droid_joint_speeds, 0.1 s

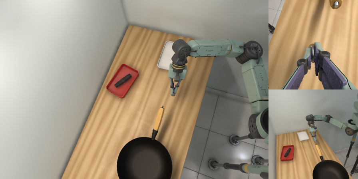R joints 49 91 -69 102 -56 95 -65, 651 112 113, -25 47 -85, 83 56 6, 5. Torso joints 618. Base. Camera 458 408 1117, 33 -14 -93, -71 -68 -15

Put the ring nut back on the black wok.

[-0.02, -0.25, 0.09, -0.19, 0.32, -0.11, 0.05, 1.00, 0.000, 0.000, 0.000, 0.00]
